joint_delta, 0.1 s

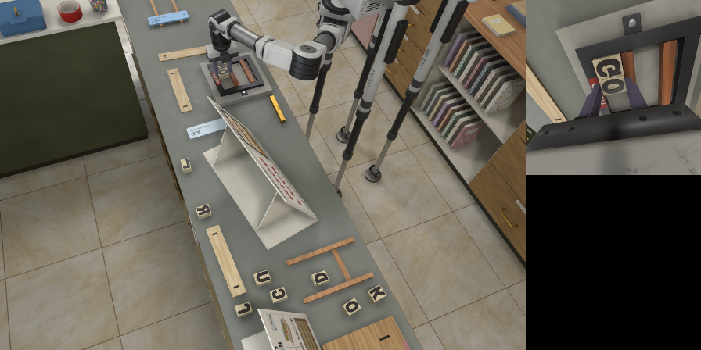R joints -45 108 90 120 74 81 22, 641 -115 50, 0 -1 -100, -100 9 0, 41. Torso joints 590. Base. Camera 1085 1010 1212, -27 -46 -84, -89 45 4

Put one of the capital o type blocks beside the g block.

R500500500500500500500515
